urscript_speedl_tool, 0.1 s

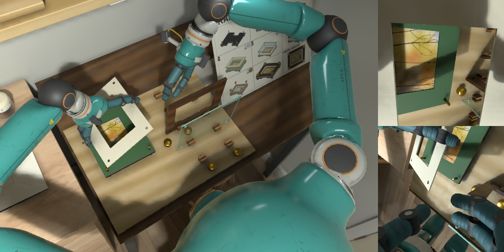R 19 683 470, -36 84 -42, 38 54 75, 22, tips 0 -20 145, 12 19 146, -12 19 146. L -131 801 446, 36 89 27, 72 -45 53, 126, tips 0 88 137, 12 -88 137, -12 -89 137. Base. Camera 1728, 9 87 48, 100 -10 0

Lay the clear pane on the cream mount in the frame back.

speedl(in_tool([-0.139, 0.089, -0.038, -0.45, -0.39, -1.04]), a=5) # right
rq_move(209) # right
set_thumb([0.000, 0.000, 0.000]) # right
set_index([0.000, 0.000, 0.000]) # right
set_middle([0.000, 0.000, 0.000]) # right
speedl(in_tool([-0.005, -0.032, 0.071, 0.84, 0.05, 0.15]), a=5) # left
rq_move(0) # left
set_thumb([0.000, 0.000, 0.000]) # left
set_index([0.000, 0.000, 0.000]) # left
set_middle([0.000, 0.000, 0.000]) # left
set_base([0.000, 0.000, 0.00])
